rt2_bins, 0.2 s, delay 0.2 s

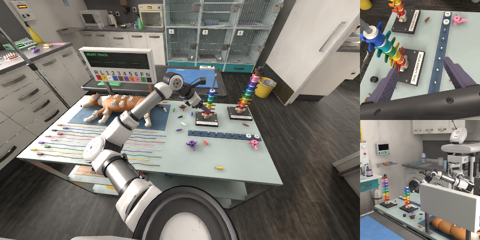R 745 -68 211, 27 -65 -70, -92 -39 1, 83. Base. Camera 250 8 607, 69 7 -72, 10 -100 0

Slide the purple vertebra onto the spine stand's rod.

0 121 135 116 127 128 84 64 128 128 128
